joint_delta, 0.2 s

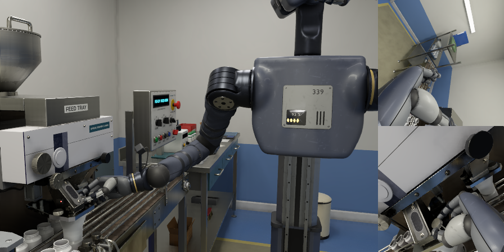R joints -51 16 32 125 136 47 -11, 259 -590 1066, 88 -39 -28, -41 -91 -2, 10, tips 15 28 124, 15 61 126, 7 45 63, -10 42 56, -22 42 51. L joints 108 29 -45 134 -117 87 2, 358 -29 1601, 29 -95 13, -88 -21 42, 96, tips 15 12 123, 21 -106 124, 4 -106 125, -13 -107 122, -28 -104 102. Torso joints 872. Camera 1020 -69 1380, -96 -27 -12, -27 96 0

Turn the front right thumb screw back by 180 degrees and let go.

R510495494505498515490490t500499500i500500499m500500500r500499500l501499500 L499501500500500499499500
